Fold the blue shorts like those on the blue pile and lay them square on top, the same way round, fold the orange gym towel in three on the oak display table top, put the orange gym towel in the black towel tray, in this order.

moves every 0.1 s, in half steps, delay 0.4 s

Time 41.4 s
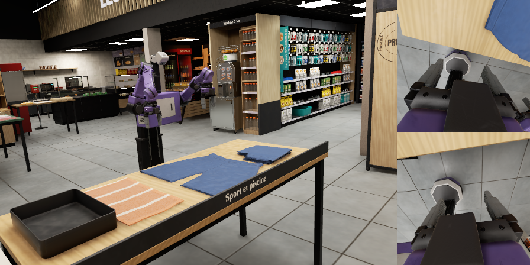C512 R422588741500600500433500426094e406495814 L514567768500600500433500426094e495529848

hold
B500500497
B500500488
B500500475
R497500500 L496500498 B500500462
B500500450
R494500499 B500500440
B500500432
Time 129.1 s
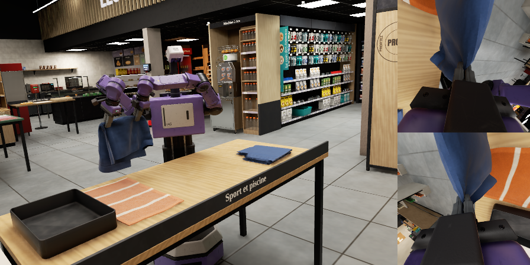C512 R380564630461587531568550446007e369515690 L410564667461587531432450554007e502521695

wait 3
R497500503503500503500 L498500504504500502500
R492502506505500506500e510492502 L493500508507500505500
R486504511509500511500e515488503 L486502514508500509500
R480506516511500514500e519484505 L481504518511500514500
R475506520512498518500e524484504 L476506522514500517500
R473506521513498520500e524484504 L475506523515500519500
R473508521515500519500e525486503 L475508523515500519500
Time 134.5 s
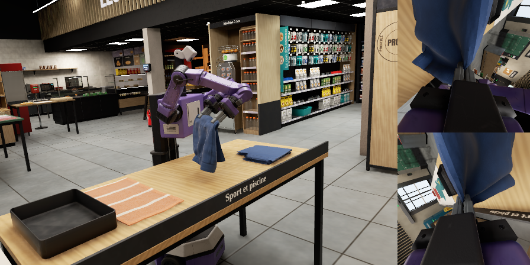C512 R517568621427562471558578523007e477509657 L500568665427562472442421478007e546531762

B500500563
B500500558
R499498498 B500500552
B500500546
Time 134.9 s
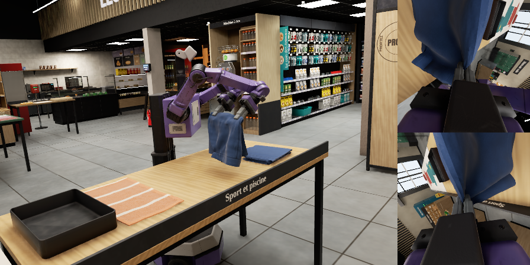C512 R546568637435562456551578535007e500509664 L520568676434562457449421466007e543531781

R497500497 B500500539
B500500532
B500500525
R499498498 B500500518
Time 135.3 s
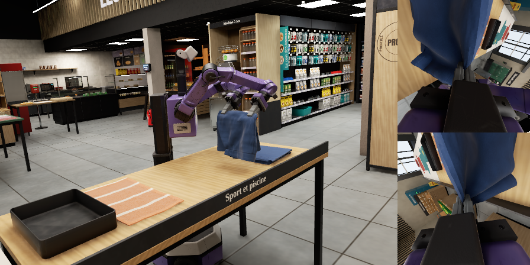C512 R565568653443562446545578542007e516509672 L533568687442562446455421458007e539531795

R497498497 L496498498 B500500510
hold
hold
L499500498
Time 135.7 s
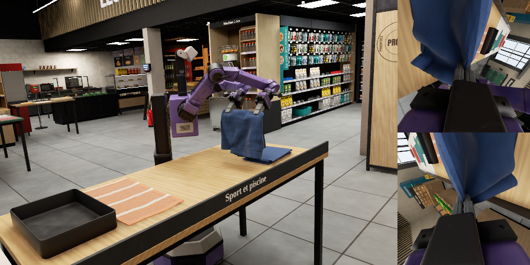C512 R574568662448562441541578546007e524509678 L539568694447562442459421454007e535531803

hold
hold
hold
hold
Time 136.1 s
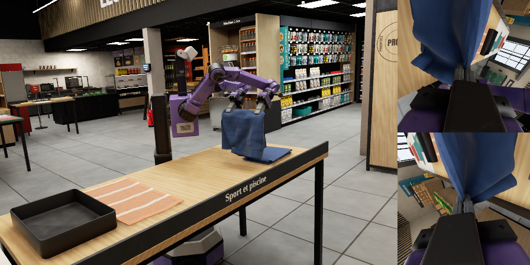C512 R575568663449562441541578547007e525509679 L539568695448562441459421453007e534531804

hold
hold
hold
hold
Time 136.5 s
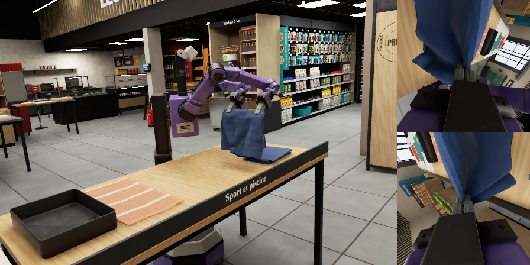C512 R575568663449562441541578547007e525509679 L539568695448562441459421454007e534531804

hold
hold
hold
hold
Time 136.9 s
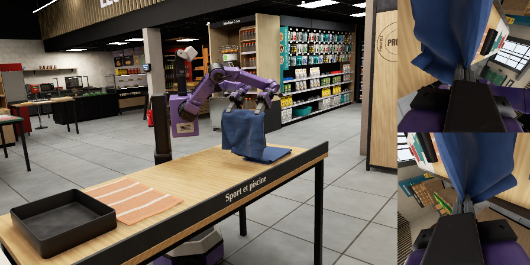C512 R575568663449562441541578547007e525509679 L539568695448562441459421453007e534531804

hold
hold
hold
hold
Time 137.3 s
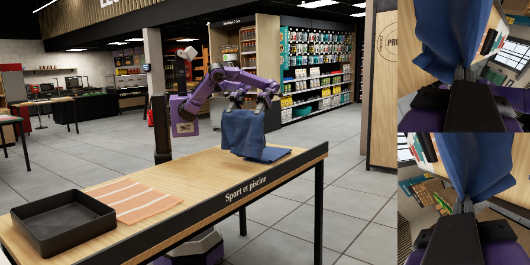C512 R575568663449562441541578547007e525509679 L539568695448562441459421453007e534531804

hold
hold
hold
hold
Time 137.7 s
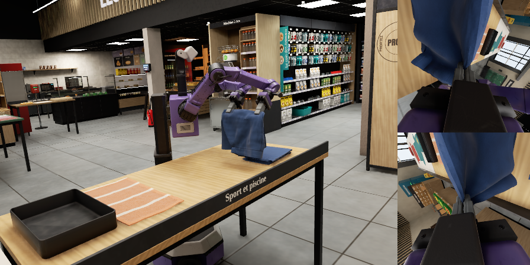C512 R575568663449562441541578547007e525509679 L539568695448562441459421453007e534531804

hold
hold
hold
hold
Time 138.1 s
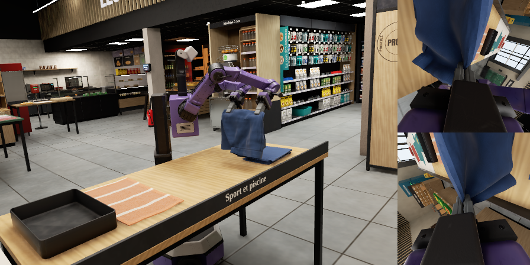C512 R575568663449562441541578547007e525509679 L539568695448562441459421453007e534531804

hold
hold
hold
hold
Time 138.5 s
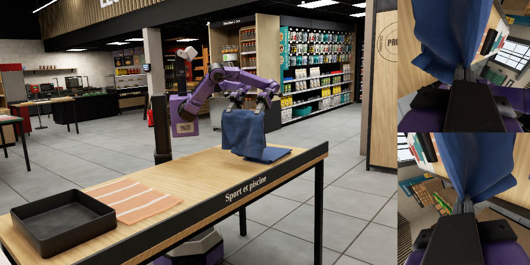C512 R575568663449562441541578547007e525509679 L539568695448562441459421453007e534531804

hold
hold
hold
R500504503 L501504502
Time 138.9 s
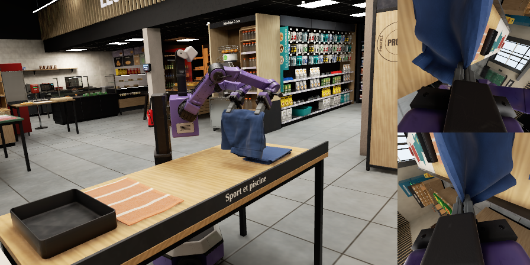C512 R575568663449562441541578547007e525509679 L539568695448562441459421453007e534531804

R500510503500502503500 L503510503
R504518505 L504518505
R505526506 L506526508500502500500
R508536509500502500500 L509536511
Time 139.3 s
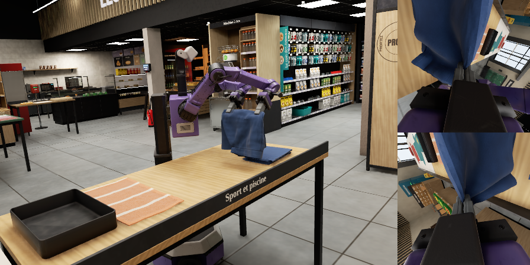C512 R575568663449562441541578547007e525509679 L539568695448562441459421453007e534531804

R509542511 L511544514
R511550514 L513552516
R515556519 L515556519
R518558522 L519558523
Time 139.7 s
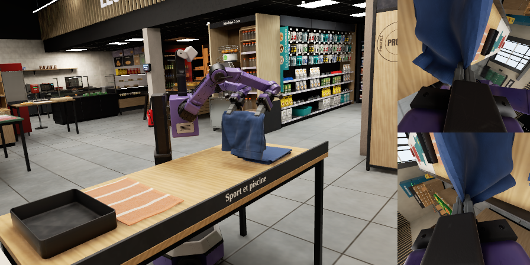C512 R576571664447561441540579546007e527510679 L540571695448562441459421454007e535532804

R523558525502500499500 L521558527
R524556527503500497500 L524558530503500497500
R527556530505500496500 L525556531505500496500
R528554532506500495500e530536502 L526554533506500495500
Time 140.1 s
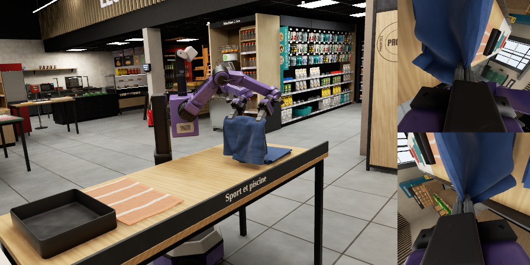C512 R577579666447562442541579546007e530513679 L542579698448562442459421454007e536535806

R529552533508500494500 L529552533508500494500
R530550535508500491500 L530550535509500492500
R530550535508500491500 L530548535509500492500
R530546535508500491500 L532546536509500492500
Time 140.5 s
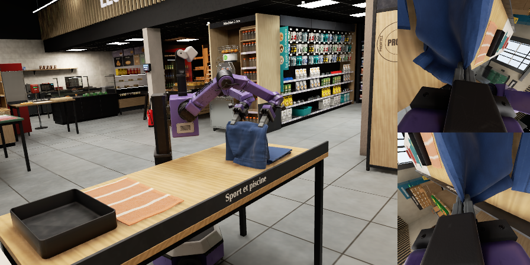C512 R581588670448563443542578547007e536518681 L546588702448563442458423453007e538539808

R532544536509500492500 L532544536508500491500
R532542536509500492500 L533542538508500491500
R533542535509498492500 L533542538509500492500
R534542537508500491500 L533542538509500492500
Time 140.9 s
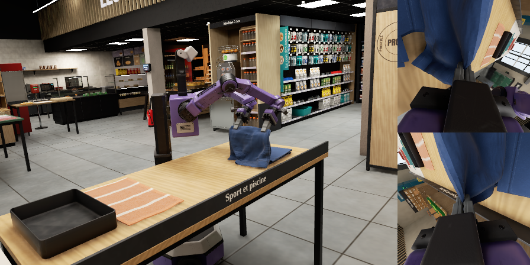C512 R586597676450567445545574550007e540524682 L551596707451568445455426450007e539541810

R533540538510500490500 L533540538511500491500
R534538539510500490500 L533538538511500491500
R534536539512498490500 L534534539511500491500
R536534538512498490500 L534534539510500490500
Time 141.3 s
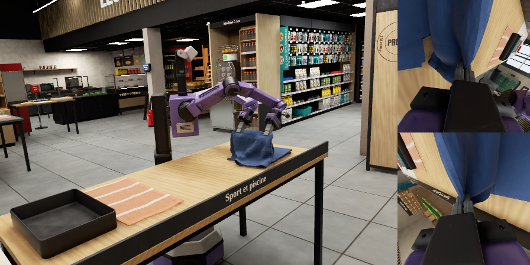C512 R591603681453572449548570554007e544529684 L556603713454572448452431446007e540542811

R536532538511500488500 L535532541510500490500e505508509
R536530538510500490500 L535530541511500488500
R536528538511500488500 L535528541512500490500
R535526541511500488500 L534526539512500490500
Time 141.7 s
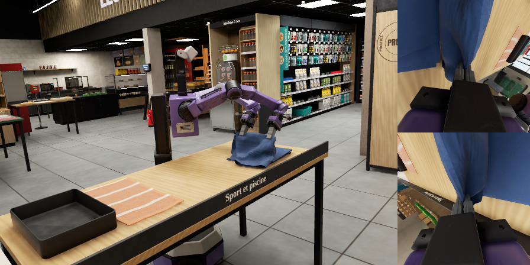C512 R597610688457577453551564557007e547534687 L561609719457577453449436443006e540543812

R535526541513500487500 L534526539512500490500
R537524540511500488500 L537524540514500489500
R538524541514500489500 L537524540513500487500
R537522540514500489500 L537522540513500487500
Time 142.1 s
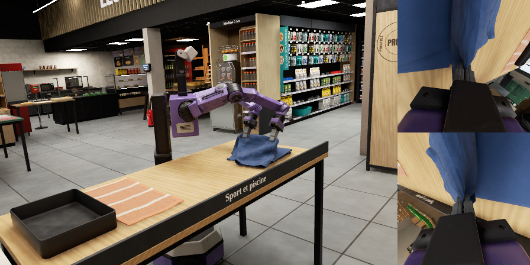C512 R602614694461582457555558561007e550539690 L567614726462582457445443439006e541543814

R537520540513500487500 L534520539511500488500
R533516538511500488500 L533516538512500490500
R529514533511500488500 L530514535512500490500
R525512528510500490500 L525512528511500491500
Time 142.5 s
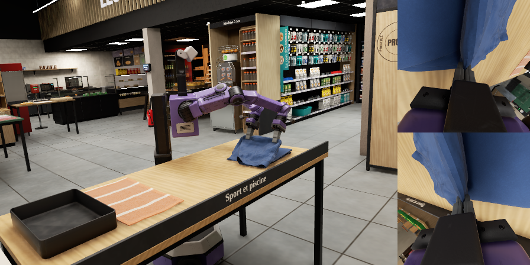C512 R608619700466587463558550564007e551543694 L573618732467587463442451435006e541543814

R522508524508498491500 L522510524509500492500
R517506517507498492500 L515506519
R511504514 L511504514505500496500
hold
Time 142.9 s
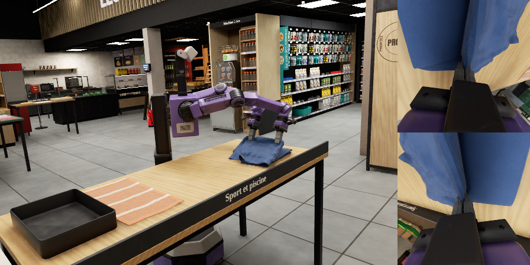C512 R613621706471591469561542567007e553547697 L578621738472591469439458433006e541543814

R504500505502500499500
hold
hold
hold
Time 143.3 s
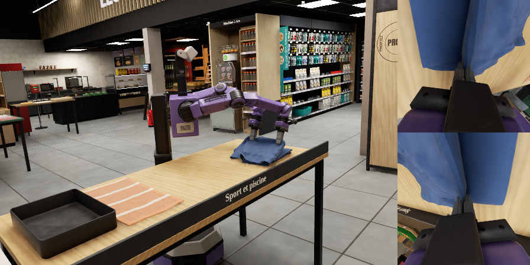C512 R616622709475593472562538569007e553549698 L581622740474592472438462431006e541543813

hold
hold
R501500502
R503500503
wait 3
R500498500
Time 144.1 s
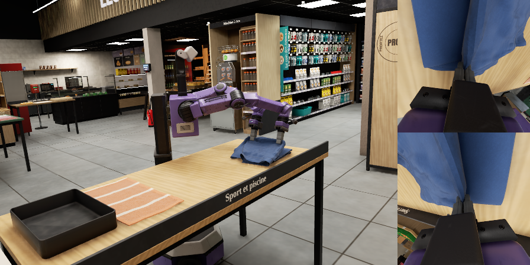C512 R616622709475593472562537569007e553549699 L581622741475593472438462431006e541543813

hold
R501498502 L501500504
R504500502 L503502507500500497500
R506502508502502499500 L507504512
R510506512503502497500 L511506517502502496500
R513508516505502496500 L513506520505504496500
R515510519506502495500 L516508523506504495500
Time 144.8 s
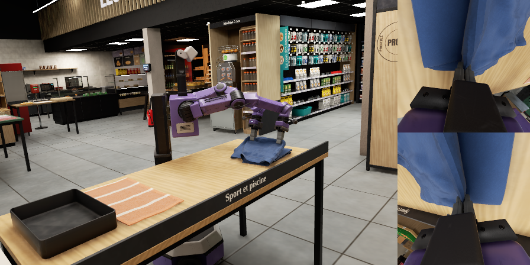C512 R616622709475593472562537569007e553549699 L581622741475593472438462431006e541543813

R515510519505502493500 L517510525506504495500
R516510520505504493500 L517510525506502495500
R516510520507504492500 L518510526508502494500
R516510520507502492500 L519510523507502492500
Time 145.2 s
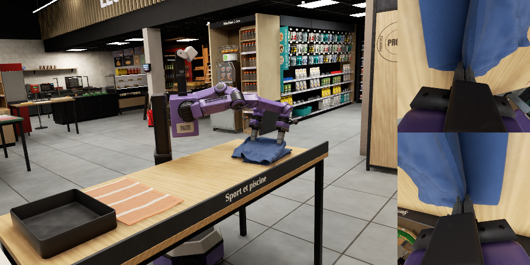C512 R618623711476593474563536569007e553551700 L583623743476593474437464431006e541543814

R516510520507502492500 L519512523507502492500
R516512520507500492500 L516512520507502492500
R516512520509500492500 L518512522509502492500
R516512520509500492500 L518512522511500491500
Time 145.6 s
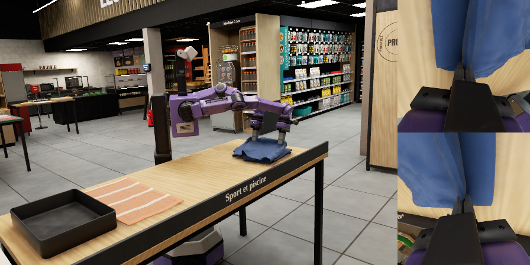C512 R620625714478595477566531569007e554554702 L586625747479595477435469431006e541543814

R517512517510502490500 L516512520511500491500
R517512517510502490500 L515510519510500490500
R514510514508500491500 L512510518508500491500
R510508512507500492500 L510508512507500492500
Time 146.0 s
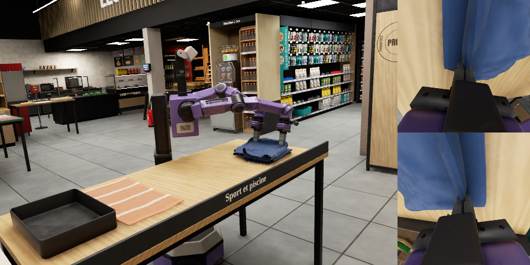C512 R623627717482597481567526570007e554556704 L588627750482597481433474431006e541543814

R508506509 L508506509
hold
hold
hold
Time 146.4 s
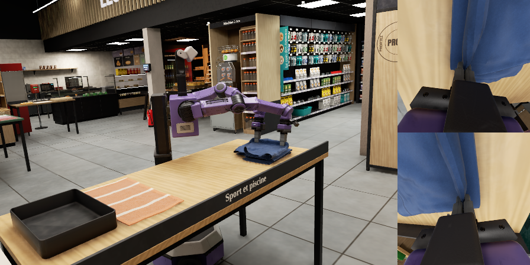C512 R625629720487598486568519570007e554556704 L591629753487598486432481429006e540542813

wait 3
R503500503502500499510 L501502504502500499510
R505500503503500497520 L502500506505500496520
R508500507506500495500 L506500508506500495500
R506498508508500494509 L508498507508500494510e498496494
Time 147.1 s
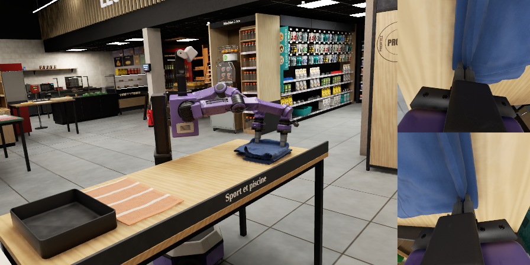C512 R625629721488598487569518570007e554556704 L591629754488598487431483429006e540542813

R508498509509500492500 L509498508509500492500e498496494
R509496511510500490510 L508498509511500491510e498494494
R509498511510500490500e500490477 L509498511511500491500e495490491
R509498511510500490510 L509498511509500492510
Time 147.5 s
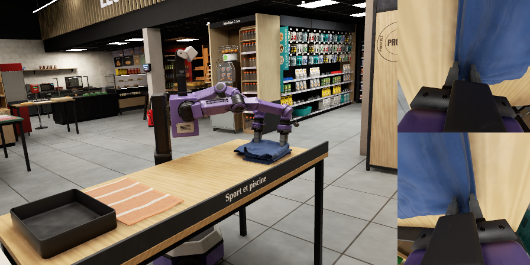C512 R626629721489599488569516571027e554556703 L592629755490599489431485429026e540542812

R509498508 L508498509508500494500
R508496507506498495500 L505496506506500495500
R504492505 L504492505
R503484503 L503482503
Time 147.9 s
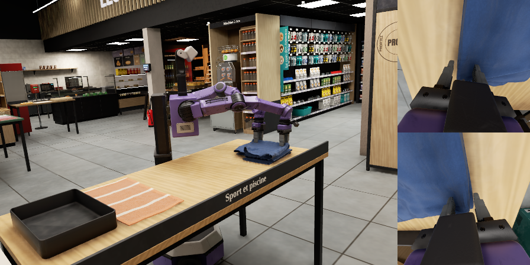C512 R627629723494600494569509571046e554553700 L593629756494600494431491428046e540541811

R501468502502500499500 L500468500502500499500
R500454500 L500454500
R497442500 L499442498
R497436500 L497438500
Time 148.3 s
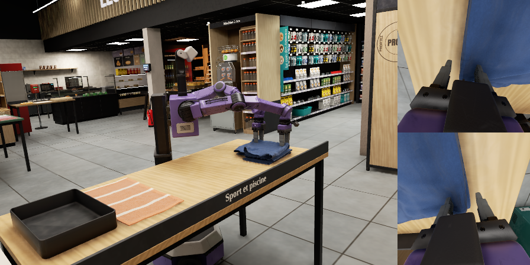C512 R629629724497600497569504572056e554553698 L594629757497600498431496428056e539540810

R496436498 L495436497
R493436495 L493436495
R490436490 L490434490
R484436487 L486436488
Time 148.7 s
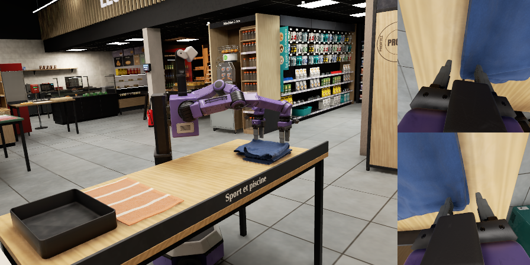C512 R629623724498600498569503572056e553549697 L594623757498600498431497428056e538536810

R479438483 L480438485
R479442483 L479444483
R480452485 L480454485e488480502
R484466490 L484466487
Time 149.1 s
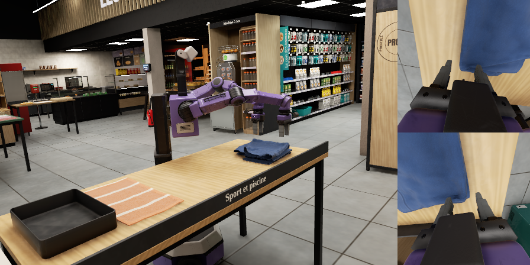C512 R628613723498600498569503572056e552543696 L594613757498600498431497428056e536531811

R489480493
L496490498
R499496498
hold
